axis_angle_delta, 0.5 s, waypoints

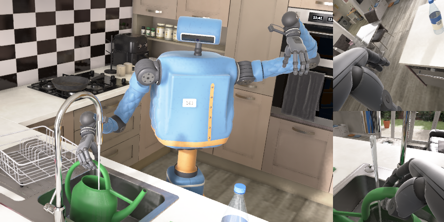R 358 -507 153, 44 42 -80, 76 -65 8, 7, tips 16 36 122, 25 67 125, 6 52 124, -13 52 120. L 339 321 565, 0 0 -100, -100 0 0, 96, tips 17 13 122, 29 -106 123, 6 -107 125, -18 -107 121. Camera 1851 -603 935, -91 23 -34, 22 97 7

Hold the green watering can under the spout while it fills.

right position: -0.1 0.0 0.3; rotation: -0.43 0.90 -0.05 0.2; gripper: 0.0; thumb: 0.9 3.5 -1.8; index: -0.2 -2.8 -1.2; middle: 0.0 -0.6 -0.3; ring: 0.0 0.0 0.0
left position: -0.1 0.1 0.0; rotation: -0.68 -0.73 -0.05 0.1
